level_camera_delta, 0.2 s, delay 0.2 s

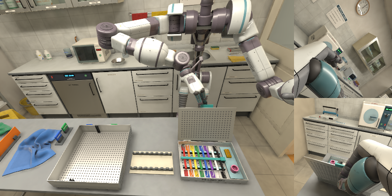R 258 485 577, 42 90 -16, -9 -13 -99, 0, tips 21 47 153, 26 64 155, 9 55 86. L 429 293 293, -100 -1 -1, -1 12 99, 119, tips 21 14 152, 30 -130 154, 6 -130 154. Base. Camera 703, -5 60 80, 100 8 0

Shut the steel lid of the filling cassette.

R498494483499500499501t500503499i500500500m500500499 L500500500t500500500 B500500500
